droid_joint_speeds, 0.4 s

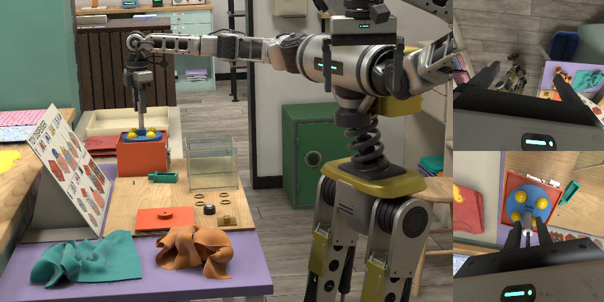R joints 71 83 -63 58 -96 95 150, 352 -659 209, 0 0 -100, -7 100 0, 30. L joints 169 67 -140 93 -63 114 -103, 340 420 444, 0 0 -100, 84 -54 0, 110. Torso joints 476. Base. Camera 1163 1461 697, -45 -85 -27, -88 47 -4

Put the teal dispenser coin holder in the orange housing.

[0.13, -0.02, 0.08, -0.02, -0.11, 0.17, -0.01, 0.73, 0.00, 0.00, 0.00, 0.00, 0.00, 0.00, 0.00, 0.00, 0.000, 0.000, 0.000, 0.000]
